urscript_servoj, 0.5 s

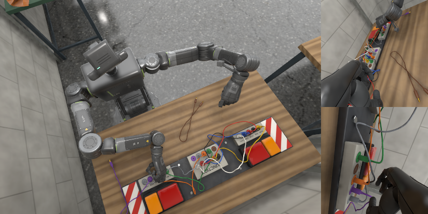R joints 111 0 -109 83 36 -97 38, 627 -29 934, 39 -81 -43, 91 42 4, 17, tips 17 26 107, 16 72 109, 6 43 75, -10 40 66, -21 39 59. L joints 84 82 -37 87 110 -99 -33, 419 473 1042, 0 0 -100, -70 71 0, 15, tips 17 -25 106, 17 -68 108, 6 -43 75, -10 -40 66, -21 -39 60. Torso joints 182. Base. Camera 552 89 1781, -30 10 -95, 41 91 -4
servoj([1.9362, 0.0005, -1.8996, 1.4426, 0.6313, -1.6866, 0.6666]) # right
rq_move(210) # right
set_thumb([0.017, 0.026, 0.107]) # right
set_index([0.016, 0.072, 0.109]) # right
set_middle([0.006, 0.043, 0.075]) # right
set_ring([-0.010, 0.040, 0.066]) # right
set_little([-0.021, 0.039, 0.059]) # right
servoj([1.4720, 1.4348, -0.6380, 1.5229, 1.9180, -1.7213, -0.5729]) # left
rq_move(214) # left
set_thumb([0.017, -0.025, 0.106]) # left
set_index([0.017, -0.068, 0.108]) # left
set_middle([0.006, -0.043, 0.075]) # left
set_ring([-0.010, -0.040, 0.066]) # left
set_little([-0.021, -0.039, 0.060]) # left
set_torso([0.182])
set_base([0.000, 0.000, 0.0000])

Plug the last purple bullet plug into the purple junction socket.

servoj([1.9582, 0.2360, -1.6728, 1.6898, 0.7140, -1.5946, 0.5742]) # right
rq_move(214) # right
set_index([0.016, 0.068, 0.108]) # right
set_middle([0.006, 0.043, 0.074]) # right
servoj([1.4659, 1.4360, -0.6414, 1.5254, 1.9182, -1.7153, -0.5742]) # left
set_thumb([0.017, -0.026, 0.106]) # left
set_middle([0.006, -0.044, 0.075]) # left
set_little([-0.021, -0.038, 0.060]) # left
set_torso([0.183])
set_base([0.000, 0.000, -0.0004])
